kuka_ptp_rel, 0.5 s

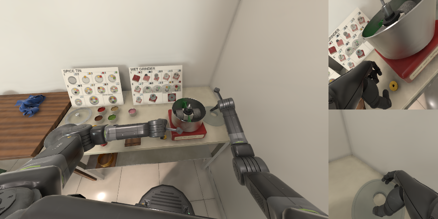R joints 37 13 -13 68 -7 -66 78, 659 -302 87, 39 24 -89, 51 -86 0, 76, tips 15 1 125, 24 92 126, 6 92 126, -10 40 66, -22 39 60. L joints 51 29 -80 110 19 -83 78, 432 57 67, 0 0 -100, -100 2 0, 28, tips 16 -17 107, 16 -76 108, 6 -43 74, -10 -40 66, -21 -39 60. Torso joints 390. Base. Head 7 47. Camera 72 9 662, 68 8 -73, 12 -99 0

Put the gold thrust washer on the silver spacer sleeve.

R: PTP_REL {A1 0.01, A2 0.01, A3 0.00, A4 0.09, A5 0.02, A6 -0.09, A7 -0.03}
R: GRIP(75.8)
L: PTP_REL {A1 -1.62, A2 -0.99, A3 -2.35, A4 -4.05, A5 -2.57, A6 3.16, A7 2.34}
